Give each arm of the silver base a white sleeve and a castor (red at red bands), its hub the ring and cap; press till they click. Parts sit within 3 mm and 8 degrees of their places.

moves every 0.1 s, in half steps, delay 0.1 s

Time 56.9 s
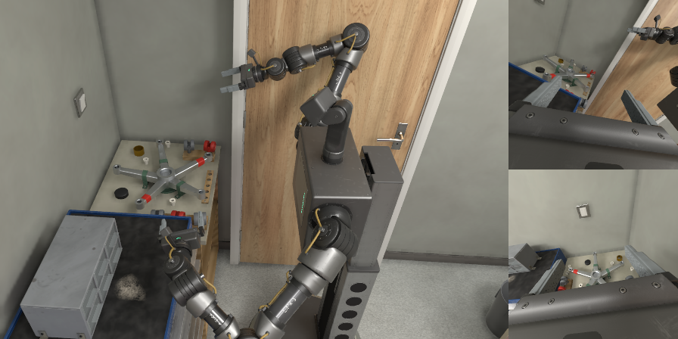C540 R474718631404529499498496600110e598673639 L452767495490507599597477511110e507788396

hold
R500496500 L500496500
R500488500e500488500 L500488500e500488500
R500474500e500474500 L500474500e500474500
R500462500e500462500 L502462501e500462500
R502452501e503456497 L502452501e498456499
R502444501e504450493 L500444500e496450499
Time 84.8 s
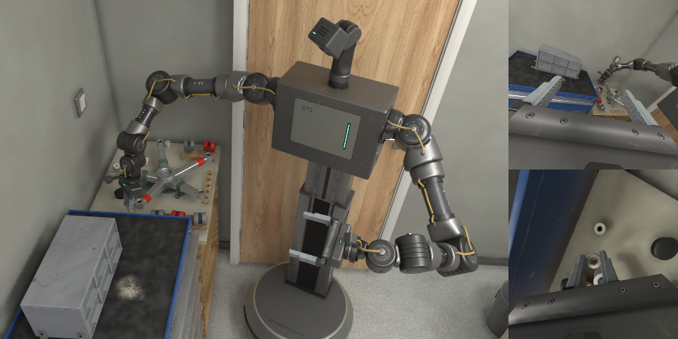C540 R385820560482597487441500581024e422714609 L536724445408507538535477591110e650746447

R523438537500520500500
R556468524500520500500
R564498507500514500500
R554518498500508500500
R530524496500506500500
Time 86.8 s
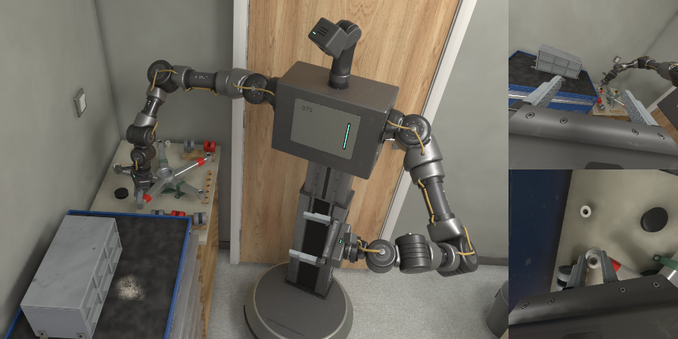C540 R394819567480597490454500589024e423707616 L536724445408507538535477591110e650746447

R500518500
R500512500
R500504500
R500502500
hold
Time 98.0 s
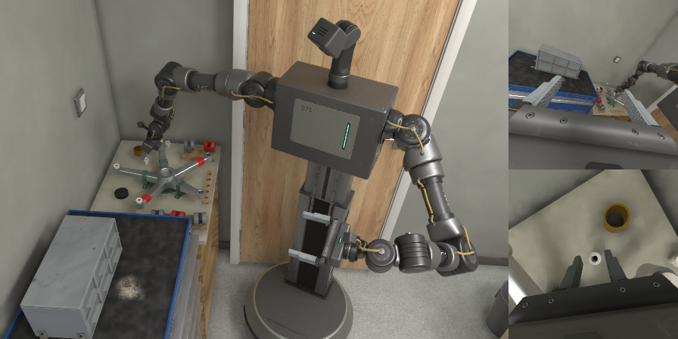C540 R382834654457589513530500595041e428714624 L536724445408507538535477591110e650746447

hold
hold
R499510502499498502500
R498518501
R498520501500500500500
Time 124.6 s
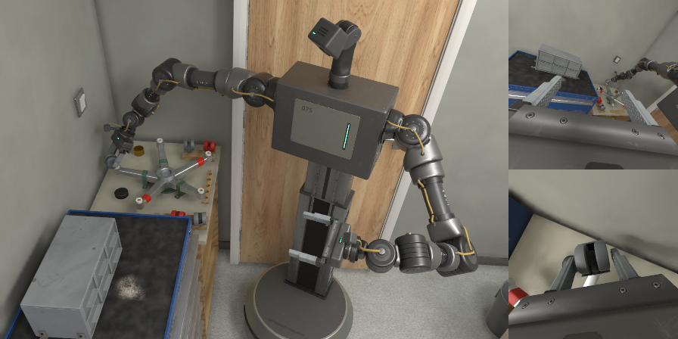C540 R356813617452582468444499583062e426708623 L536724445408507538535477591110e650746447

R505478504
R512458508
R521438508500496500500
R538426498501488498500
R556422484501482498500
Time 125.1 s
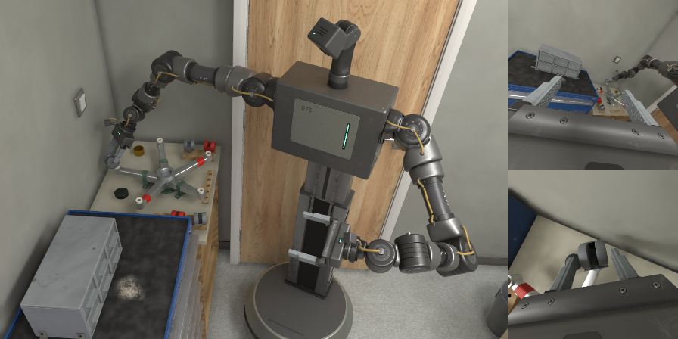C540 R358806619453582468443499582062e426699625 L536724445408507538535477591110e650746447

R576434465501476498500e518406517
R586450451501472498500
R594468438501470496500
R597478435501470496505
R598490431501470498500
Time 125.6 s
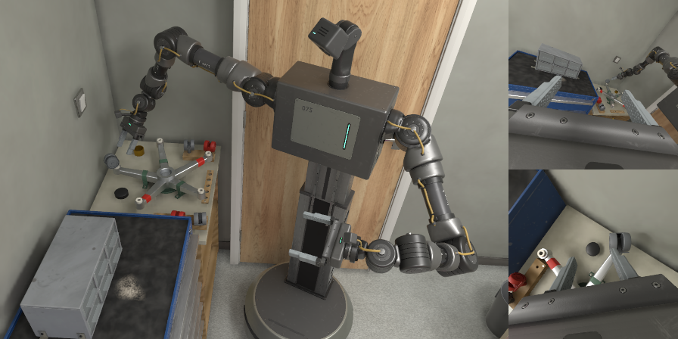C540 R376791610461583460428499570062e430677628 L536724445408507538535477591110e650746447

R598496431501472498500
R596502431501472498500
R598506429501472498500
R596512431501472498500
R596514431501472498500
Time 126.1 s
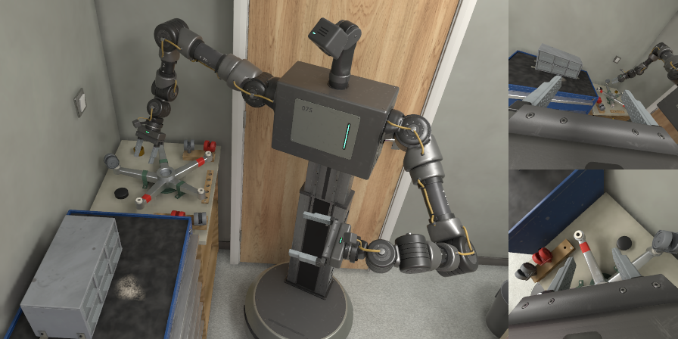C540 R400790593472584453414499550067e431670626 L536724445408507538535477591110e650746447

R595518433502472499500
R593520434502474499500
R593524432502474499500
R593526434502472499500
R595532435501472498500
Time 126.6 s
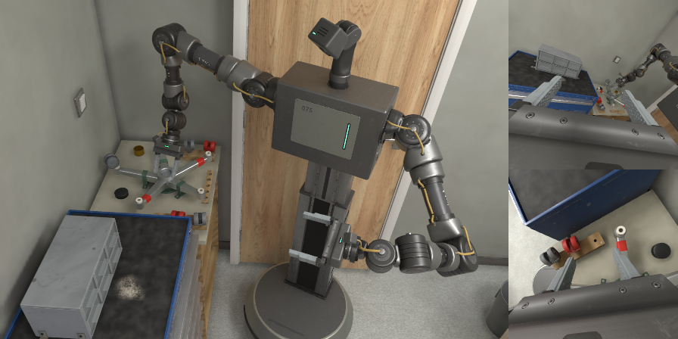C540 R423795576484585450404499529067e429675625 L536724445408507538535477591110e650746447

R592536436501472498500
R589542439502474499500
R586548443502474499500
R583562448502472499500
R572570455502472499500
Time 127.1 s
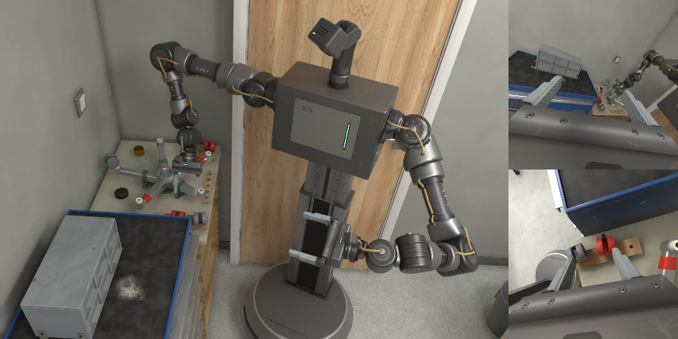C540 R446804560497586449400500506067e425692624 L536724445408507538535477591110e650746447

R552576469502478501500
R533574484500484500500
R516558496
R504538501
R502518501
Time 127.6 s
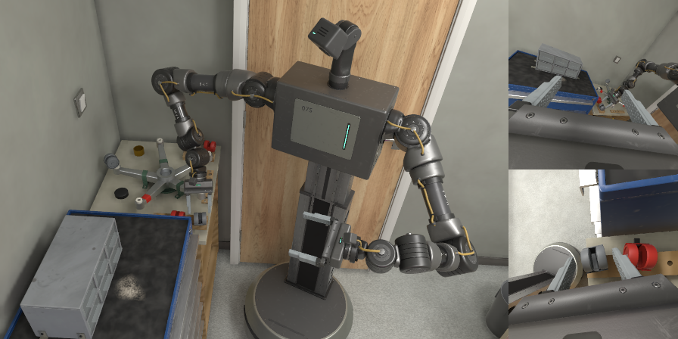C540 R458822553506586450401500489067e426714620 L536724445408507538535477591110e650746447

hold
R500500500
hold
hold
hold
R499512502502500501500
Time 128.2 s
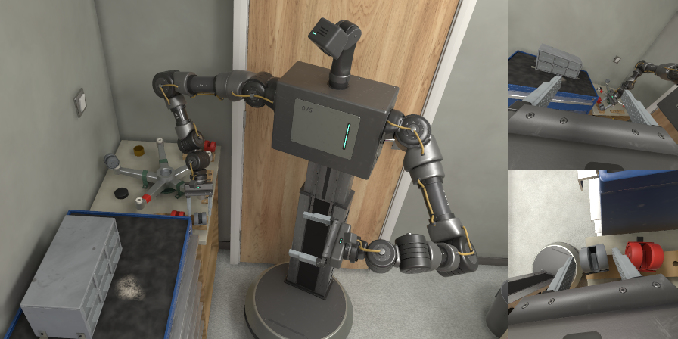C540 R458824553506586450401500489067e426716620 L536724445408507538535477591110e650746447

R501524502
R501532502
R501530502
R499524504
R499516502
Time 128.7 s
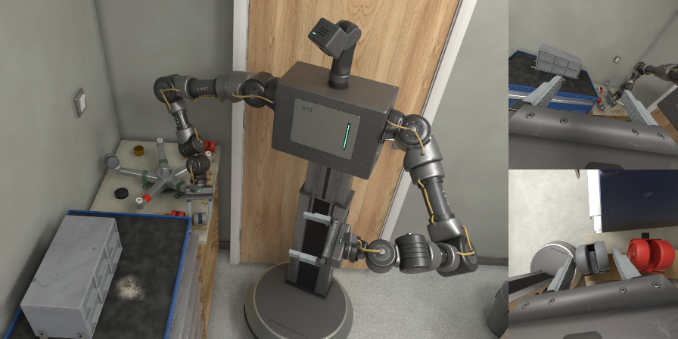C540 R458830554505587451401500489067e427721619 L536724445408507538535477591110e650746447

hold
R502502501
hold
R500500500500500500460
R500500500500500500460
R500498500500500500460
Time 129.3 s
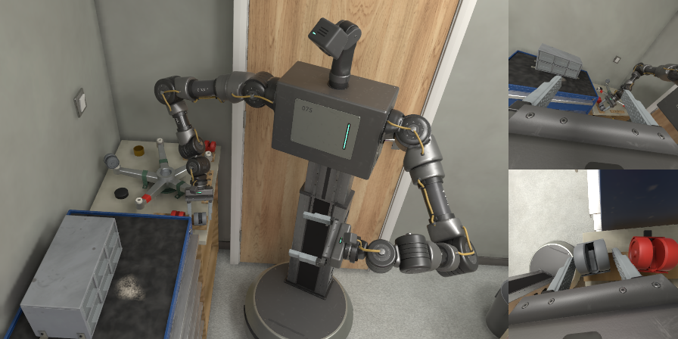C540 R458832554505587451401500489062e427722619 L536724445408507538535477591110e650746447

R500498500500500500460
R500500500500500500490
R500500500500500500490
R502494501500500500490
R501482498
R501462498
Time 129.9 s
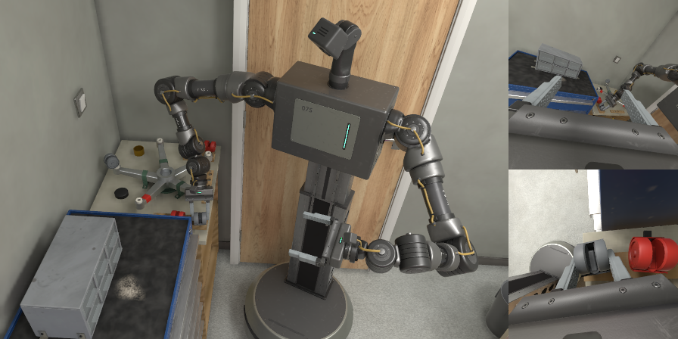C540 R458831554505587451401500489048e427722619 L536724445408507538535477591110e650746447

R501440496
R486426505498506499500
R463424523496516499500
R452434547494524500500
R459444566492530500500
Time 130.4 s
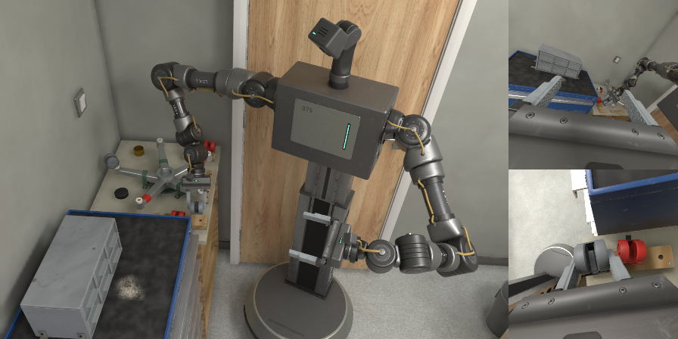C540 R453816556502586449400500496048e425709621 L536724445408507538535477591110e650746447

R480454573492532500500
R496462569494530500500
R506472555496524501500
R504484538498518501500
R502494523498510501500
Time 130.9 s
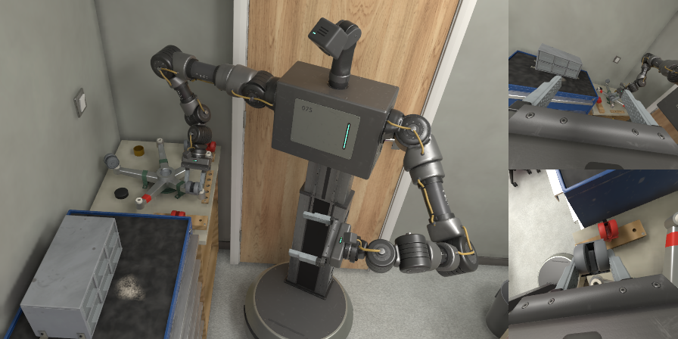C540 R450806572490584446402500519048e426696624 L536724445408507538535477591110e650746447

hold
R499500502
hold
hold
hold
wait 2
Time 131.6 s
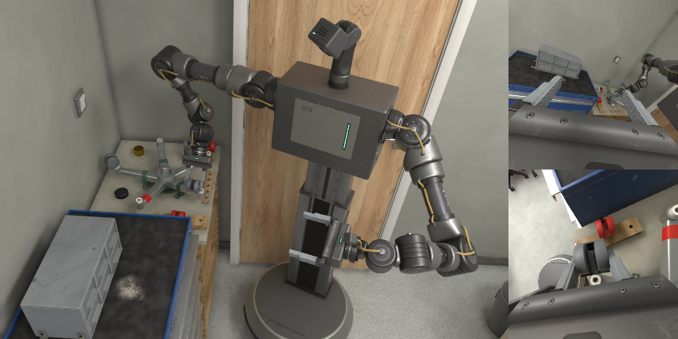C540 R450806574488583446403500522048e426696624 L536724445408507538535477591110e650746447

R502500499
hold
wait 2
R509500513
R516502525
R518504532
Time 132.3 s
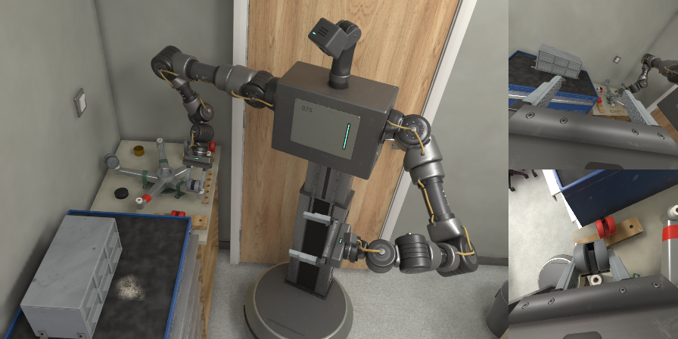C540 R451806575488583446402500522048e426697625 L536724445408507538535477591110e650746447

R517504529
R513506520
R511506513
R504508507
R501510502
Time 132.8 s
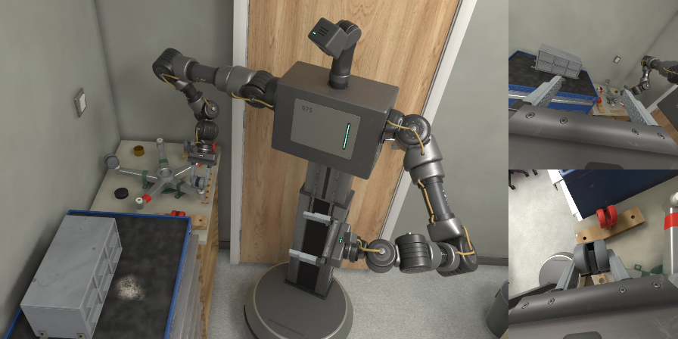C540 R455807581488583446403500522048e426700626 L536724445408507538535477591110e650746447

R500516500
R500522500
R500526500
R500528500502500501500
R500526500
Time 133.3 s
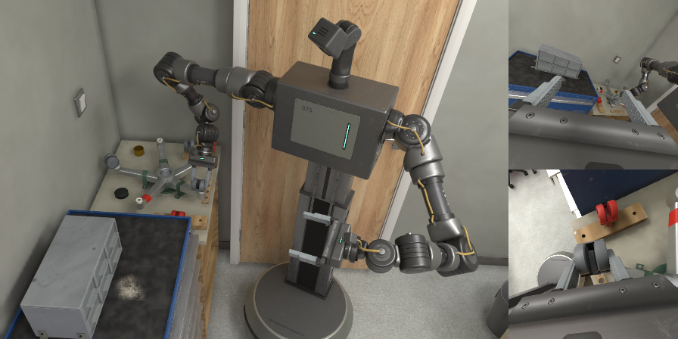C540 R455812581488583446403500522048e427705626 L536724445408507538535477591110e650746447

R500522500
R500524500
R500528500
R500530500
hold
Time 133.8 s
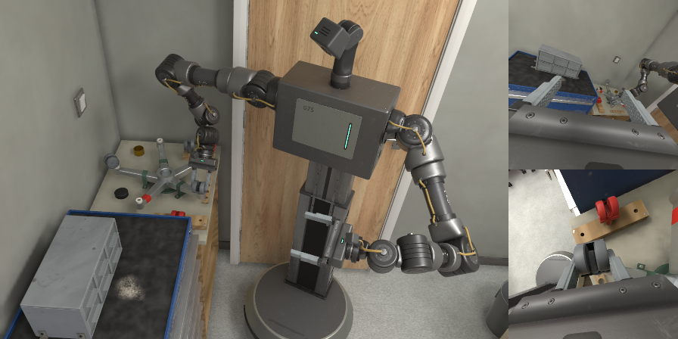C540 R455814581487583446403500522049e427706626 L538724445408507538535477591110e650746447

hold
hold
R500518500
R500508500
R500502500
R500496500
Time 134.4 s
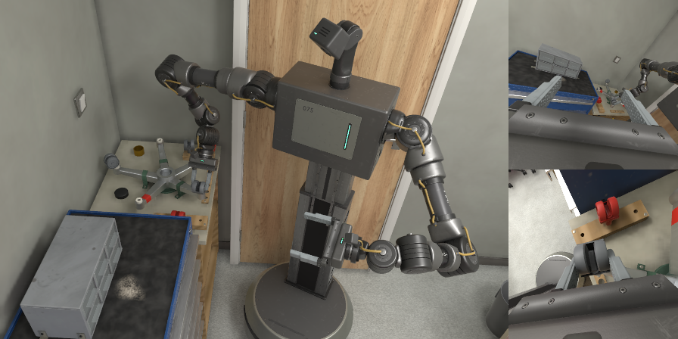C540 R455814581487583446403499522048e427707626 L537724445408507538535477591110e650746447

hold
hold
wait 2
R500496500501500498514
hold
hold
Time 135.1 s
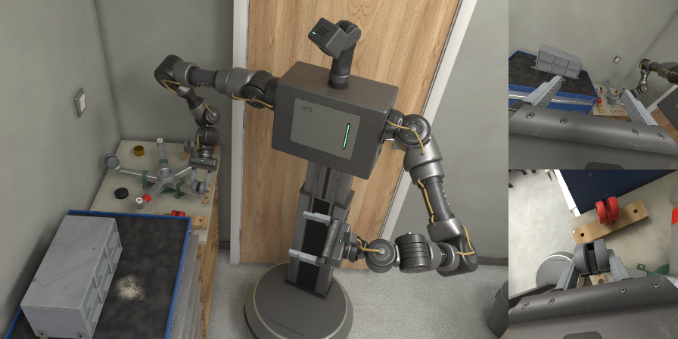C540 R455814581487583446403500522048e427707626 L536724445408507538535477591110e650746447

hold
R501498502
R501492504
R502480507
R503460511502500501500
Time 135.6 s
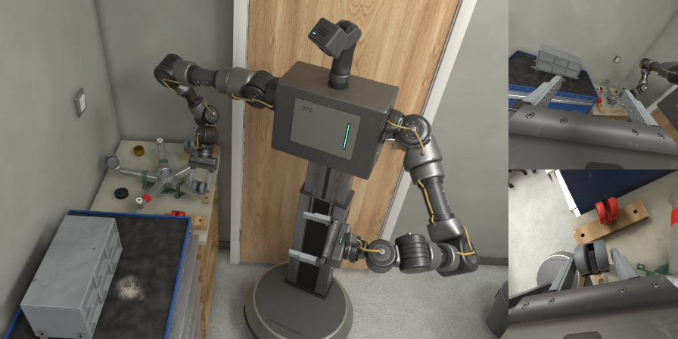C540 R455813581488583446403500522062e427706626 L536724445408507538535477591110e650746447

R503444511
R493440488506498500500
R481446457511496497505e497410489
R468474429516494496500e497426487
R458504418518492495500e501466490
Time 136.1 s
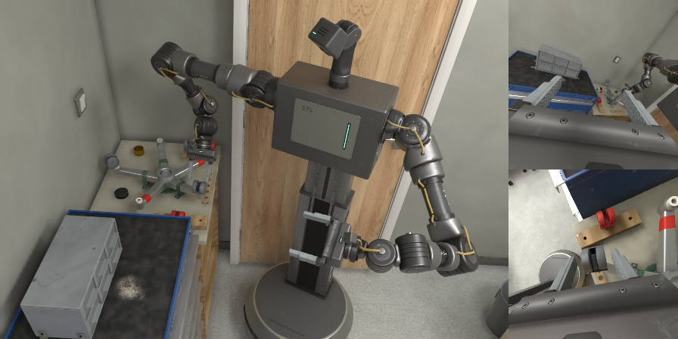C540 R453801579489585449402500521067e426691624 L537724445408507538535477591110e650746447

R448534417518492495500
R441548426519494497500
R445564437519496497500
R448570446517496498500
R462574463515496498500
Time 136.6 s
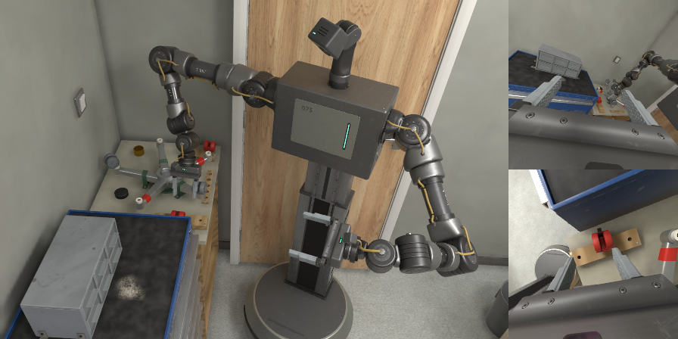C540 R441809560494592462401500516067e424695622 L536724445408507538535477591110e650746447

R477570479511496499500
R491554494
R498534501502498501500
R501516504
R501506502
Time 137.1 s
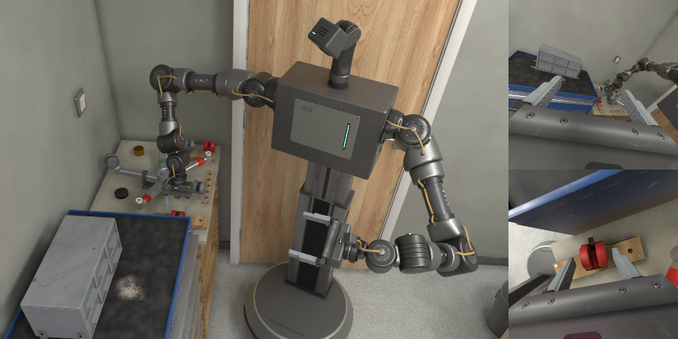C540 R435823554496595469401500514067e424711618 L536724445408507538535477591110e650746447

hold
hold
hold
R502512501
R502524501
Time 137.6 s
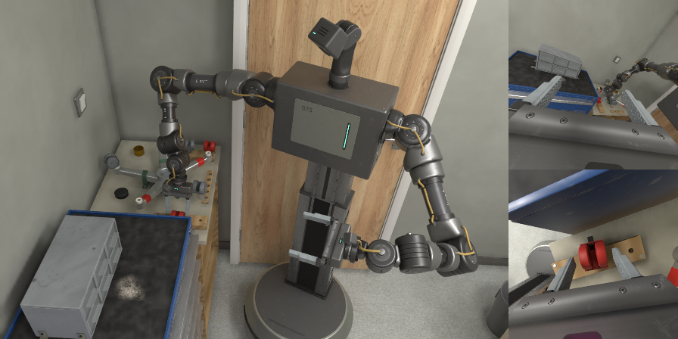C540 R435824554496595469401500513067e424712618 L536724445408507538535477591110e650746447

R501532502
R499532502
R501526502
R502516501
hold
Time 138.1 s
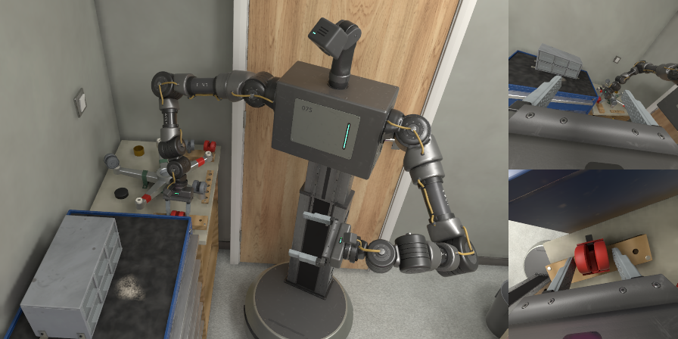C540 R435831555496595469401500513067e425718618 L536724445408507538535477591110e650746447

hold
hold
R500500500500500500460
R498500499500500500460
R500500500500500500460
R500500500500500500460
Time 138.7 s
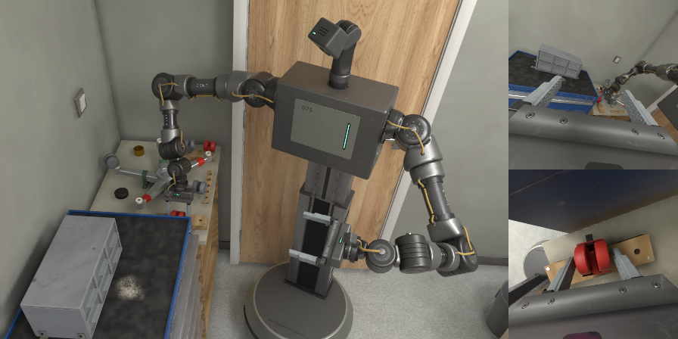C540 R435832555496595469401500513062e426718618 L536724445408507538535477591110e650746447

R502500501498500499460
R500500500500500500490
R500494500500500500490
R500482500500500500490
R501460498
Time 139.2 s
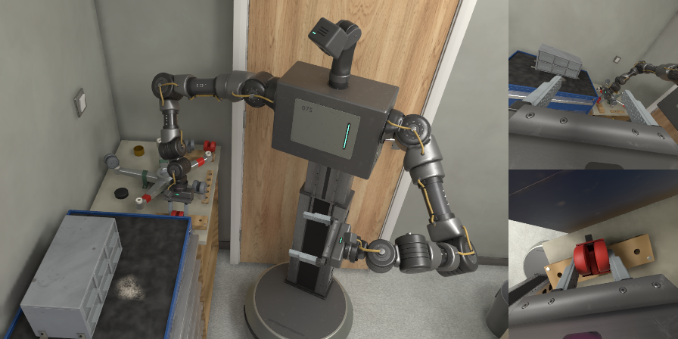C540 R435831555496595469401500513048e425718618 L536724445408507538535477591110e650746447

R501434496500502500500
R495420496500510500500
R486424498498526499500
R477436500498536499500
R469448500498540501500
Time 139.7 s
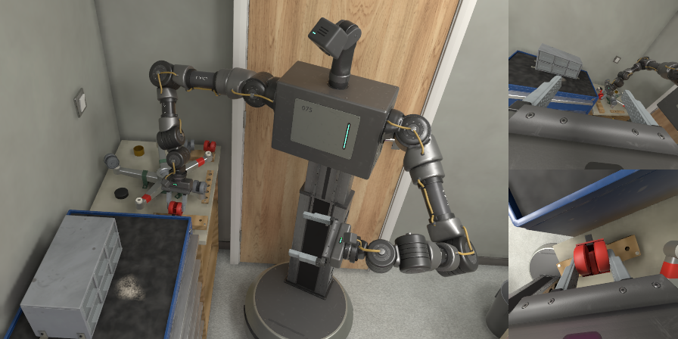C540 R434817554493595469402500521048e424706619 L536724445408507538535477591110e650746447

R462458502498542501500
R457466505498544501500
R453472506498542501500
R450478507498542501500
R446484508499542502500
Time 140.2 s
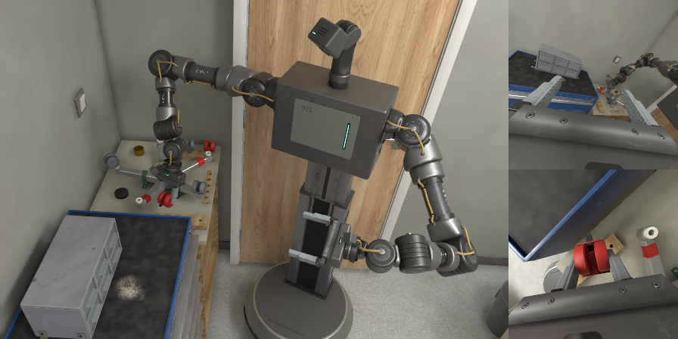C540 R425806555482594471416500555048e424698620 L536724445408507538535477591110e650746447

R444490508499542502500
R442494507499542502500
R442498509499542502500
R444502509499540504500
R450506509499536504500
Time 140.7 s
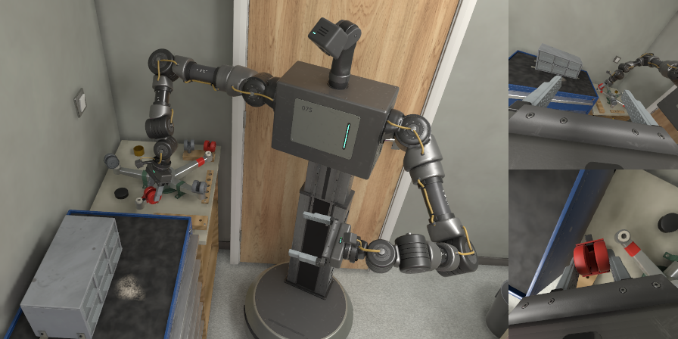C540 R411804557471593479441500581048e424698620 L536724445408507538535477591110e650746447

R459508507499528502500
R472506505499518502500
R485502502500510500500
R496500501
hold
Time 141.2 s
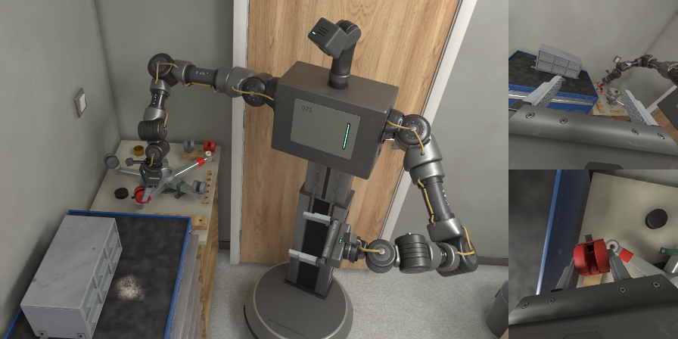C540 R401806559466593485460500592048e423702618 L536724445408507538535477591110e650746447

hold
R482500514
R463502527
R456504533
R461504531
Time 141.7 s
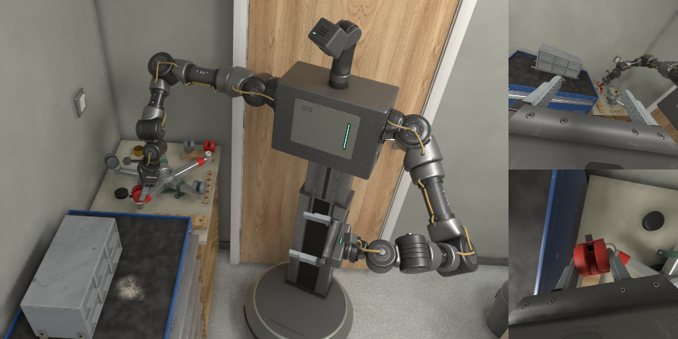C540 R398806561466593486460500592048e423700619 L536724445408507538535477591110e650746447

R471504523
R481506516
R490508508
R498510501
R500516500
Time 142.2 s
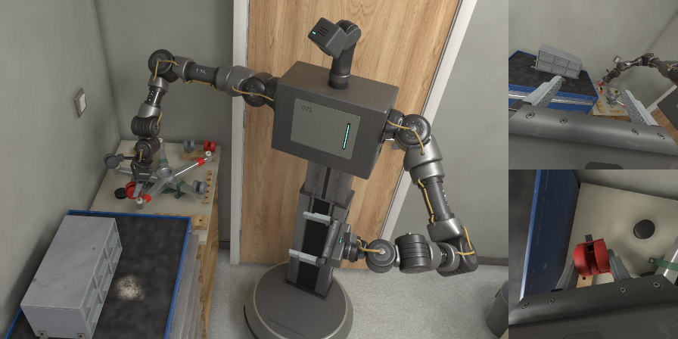C540 R391808566466593486460500592048e424698620 L536724445408507538535477591110e650746447

R502520501
R502526501
R500526500
R500528500
R500526500
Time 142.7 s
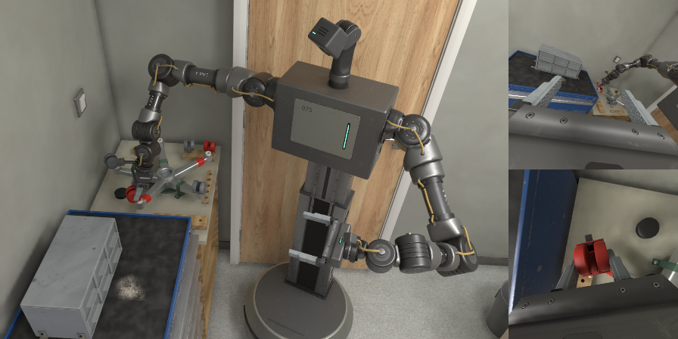C540 R391813566466593486460500592048e424703619 L536724445408507538535477591110e650746447

R502530501
R502538501
R502540501
hold
hold
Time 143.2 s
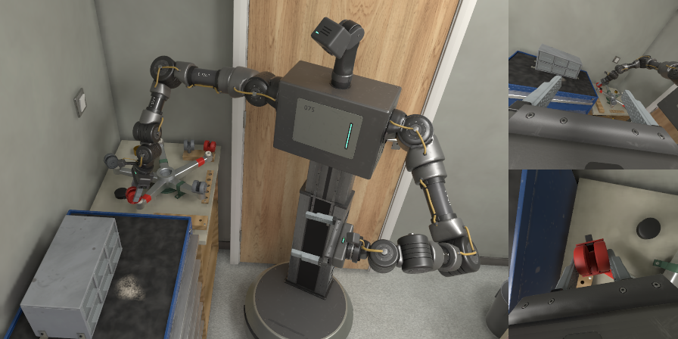C540 R391814566465592485460500592049e424704619 L538724445408507538535477591110e650746447

R502524501
R502512501
R502504501
R502498501
R502496501
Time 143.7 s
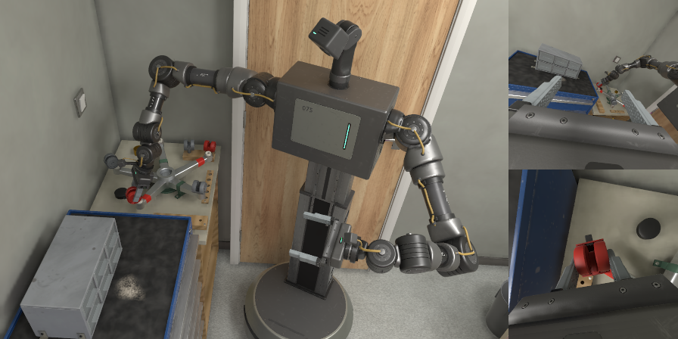C540 R391814566465592485460500592048e424703619 L536724445408507538535477591110e650746447

hold
hold
R502496501501500496514
hold
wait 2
R502500501
